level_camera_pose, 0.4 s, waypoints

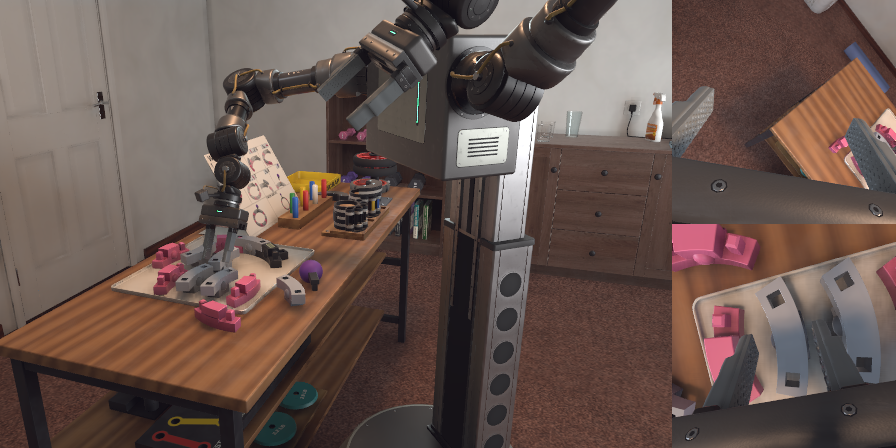R -293 493 1259, -17 90 -41, -92 0 38, 46. L 8 75 741, -74 66 -11, -33 -21 92, 110. Base. Camera 597, 0 31 95, 100 0 0
R427623565483590459408500538046 L502519435426566489467479592110 B500500500

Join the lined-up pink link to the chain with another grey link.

R427636565483590459408500538046
